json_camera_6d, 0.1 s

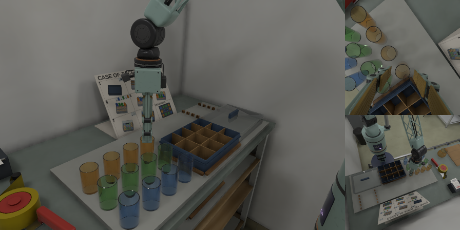R -93 58 821, -6 91 40, -9 -41 91, 76. Camera 1363, 5 -91 -40
{"arm": {"position": [-0.093, 0.058, 0.821], "rotation": [-0.994, -0.014, -0.108, -0.093, -0.407, 0.909], "gripper": 0.076}}

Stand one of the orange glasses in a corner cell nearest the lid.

{"arm": {"position": [-0.094, 0.075, 0.829], "rotation": [-0.994, -0.015, -0.108, -0.093, -0.407, 0.909], "gripper": 0.076}}
